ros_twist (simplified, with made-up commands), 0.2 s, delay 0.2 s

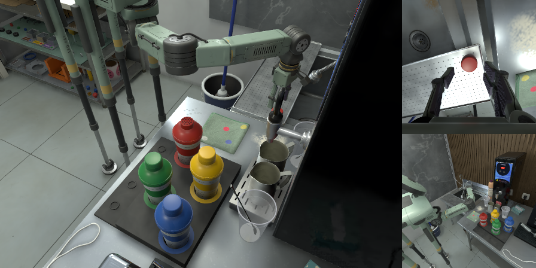R 744 153 855, 0 0 -100, -9 -100 0, 63. Base. Camera 1034 -684 1578, -42 54 -73, 79 62 0

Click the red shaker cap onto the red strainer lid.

twist: {linear: {x: 0.011, y: -0.001, z: -0.074}, angular: {x: 0.00, y: 0.00, z: 0.00}}
gripper: {position: 0.063}
cmd_vel: {linear: {x: 0.000, y: 0.000}, angular: {z: 0.00}}
